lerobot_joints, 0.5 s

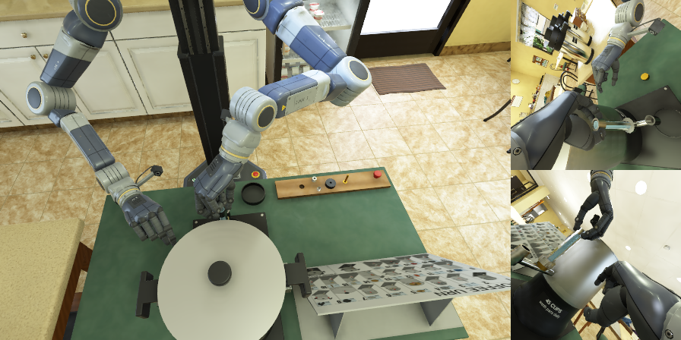R joints 62 45 -110 80 36 20 -1, 568 -82 186, 68 41 -61, 39 50 77, 30, tips 15 15 124, 15 78 125, 7 44 74, -10 40 66, -21 39 59. L joints 36 65 -78 95 60 -63 -23, 541 55 274, 32 12 -94, -35 94 1, 17, tips 17 -31 124, 24 -63 125, 6 -63 126, -10 -40 61, -21 -40 56. Torso joints 648. Base. Camera 830 113 807, -59 4 -81, 10 100 -2
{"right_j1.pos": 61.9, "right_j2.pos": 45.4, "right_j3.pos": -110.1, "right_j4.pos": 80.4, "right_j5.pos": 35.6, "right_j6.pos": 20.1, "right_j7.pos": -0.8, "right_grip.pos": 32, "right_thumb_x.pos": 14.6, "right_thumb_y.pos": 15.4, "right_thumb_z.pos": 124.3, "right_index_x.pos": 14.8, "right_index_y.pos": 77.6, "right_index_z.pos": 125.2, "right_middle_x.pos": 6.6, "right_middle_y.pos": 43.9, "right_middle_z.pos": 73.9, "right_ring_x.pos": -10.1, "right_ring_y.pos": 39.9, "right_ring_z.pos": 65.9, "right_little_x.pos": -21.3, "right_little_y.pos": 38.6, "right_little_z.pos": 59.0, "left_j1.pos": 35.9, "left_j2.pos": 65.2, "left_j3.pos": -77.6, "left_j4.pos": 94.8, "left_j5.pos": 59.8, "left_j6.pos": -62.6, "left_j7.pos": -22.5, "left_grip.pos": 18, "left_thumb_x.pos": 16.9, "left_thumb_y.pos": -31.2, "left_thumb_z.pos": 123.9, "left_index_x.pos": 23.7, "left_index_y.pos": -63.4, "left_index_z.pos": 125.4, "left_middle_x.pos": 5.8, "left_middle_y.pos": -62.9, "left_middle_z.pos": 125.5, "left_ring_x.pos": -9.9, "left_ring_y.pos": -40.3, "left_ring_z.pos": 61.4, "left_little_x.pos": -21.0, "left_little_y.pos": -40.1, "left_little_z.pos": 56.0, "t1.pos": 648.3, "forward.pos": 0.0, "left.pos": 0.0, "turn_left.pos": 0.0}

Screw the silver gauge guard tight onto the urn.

{"right_j1.pos": 62.1, "right_j2.pos": 45.3, "right_j3.pos": -110.2, "right_j4.pos": 80.6, "right_j5.pos": 35.6, "right_j6.pos": 20.0, "right_j7.pos": -0.9, "right_grip.pos": 31, "right_thumb_x.pos": 14.7, "right_thumb_y.pos": 16.2, "right_thumb_z.pos": 124.2, "right_index_x.pos": 14.8, "right_index_y.pos": 77.2, "right_index_z.pos": 125.2, "right_middle_x.pos": 6.6, "right_middle_y.pos": 43.9, "right_middle_z.pos": 74.0, "right_ring_x.pos": -10.2, "right_ring_y.pos": 39.8, "right_ring_z.pos": 65.9, "right_little_x.pos": -21.2, "right_little_y.pos": 38.9, "right_little_z.pos": 58.2, "left_j1.pos": 30.8, "left_j2.pos": 68.2, "left_j3.pos": -70.4, "left_j4.pos": 72.3, "left_j5.pos": 97.3, "left_j6.pos": -77.4, "left_j7.pos": -88.8, "left_grip.pos": 0, "left_thumb_x.pos": 14.2, "left_thumb_y.pos": -52.1, "left_thumb_z.pos": 116.1, "left_index_x.pos": 21.4, "left_index_y.pos": -49.7, "left_index_z.pos": 120.3, "left_middle_x.pos": 5.7, "left_middle_y.pos": -50.3, "left_middle_z.pos": 120.0, "left_ring_x.pos": -9.8, "left_ring_y.pos": -41.2, "left_ring_z.pos": 57.0, "left_little_x.pos": -21.1, "left_little_y.pos": -40.4, "left_little_z.pos": 52.6, "t1.pos": 648.2, "forward.pos": 0.0, "left.pos": 0.1, "turn_left.pos": 0.0}
